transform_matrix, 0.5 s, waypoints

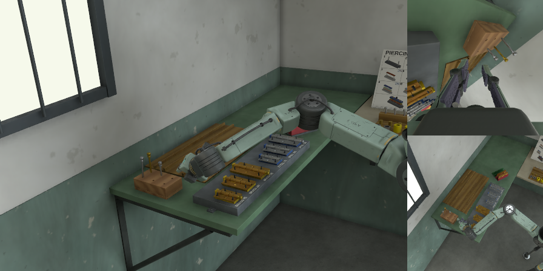R 915 153 103, 73 -45 -51, 68 43 59, 28. Base. Camera 94 1171 768, 54 -75 -38, -82 -56 -6
matrix: 0.042 0.681 0.731 0.915 0.782 0.432 -0.448 0.153 -0.621 0.591 -0.515 0.103; gripper: 0.028
base: 0.000 0.000 0.000

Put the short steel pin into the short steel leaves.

matrix: -0.180 0.578 0.796 1.009 0.145 0.816 -0.560 0.153 -0.973 0.015 -0.230 0.105
